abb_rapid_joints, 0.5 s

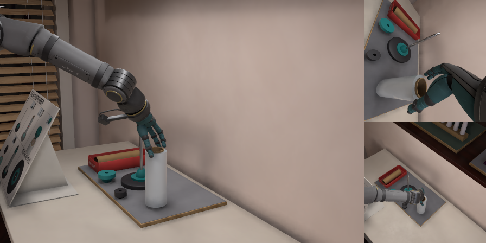R joints 28 46 1 73 48 41 -112, 618 -188 933, 26 -25 -93, 69 72 0, 75, tips 13 -5 105, 18 83 106, 3 83 105. Torso joints 554. Base. Camera 148 -1105 1241, 50 84 -22, 86 -51 1
MoveAbsJ [27.7,45.7,1.0,73.1,47.6,40.9,-111.7], vmax, fine, tool0;
g_MoveTo 75.4;
Set_thumb [12.6,-4.8,104.7];
Set_index [18.0,83.3,105.6];
Set_middle [3.5,83.1,105.5];
Set_torso [553.6];
Set_base [0.0,0.0,0.0];

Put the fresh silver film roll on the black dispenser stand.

MoveAbsJ [28.5,48.0,2.2,73.2,48.6,39.0,-114.1], vmax, fine, tool0;
g_MoveTo 46.5;
Set_thumb [12.8,10.3,104.9];
Set_index [17.9,67.8,105.8];
Set_middle [3.5,66.1,105.5];
